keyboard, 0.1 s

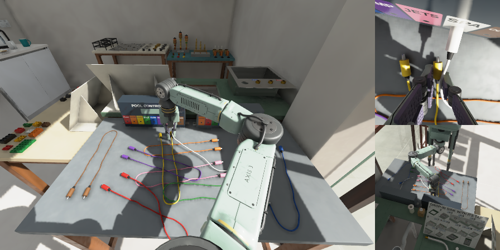R -82 491 529, -1 100 4, 99 0 17, 13. Base. Camera 516, 0 63 77, 100 0 0

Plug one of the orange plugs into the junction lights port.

> d3 r20 s9 x13
